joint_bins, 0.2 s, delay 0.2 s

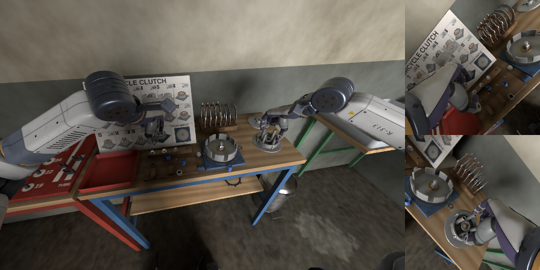R joints 72 81 -59 116 -96 67 -164, 502 -347 956, 0 1 -100, 94 34 1, 40, tips 15 9 124, 15 83 125, 6 45 63, -10 42 56, -22 42 51. L joints 81 33 -60 119 60 -98 59, 505 67 993, 0 -1 -100, -97 26 0, 24, tips 16 -19 107, 16 -74 108, 6 -43 74, -10 -41 66, -22 -39 60. Torso joints 588. Base. Camera 133 -16 1308, 75 -13 -65, -18 -98 0

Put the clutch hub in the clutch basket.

142 98 117 134 104 154 180 65 128 128 128 128 128 128 128 128 128 128 128 128 128 128 128 130 128 129 127 130 127 128 65 128 128 128 128 128 128 128 128 128 128 128 128 128 128 128 125 128 128 128
